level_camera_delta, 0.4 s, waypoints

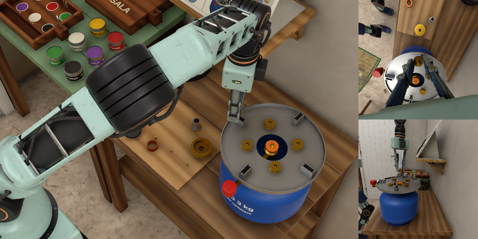R 110 931 672, 0 100 0, 26 0 96, 27. Camera 1214, -2 82 57, 100 2 0

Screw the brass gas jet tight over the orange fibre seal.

R572506446500460499473
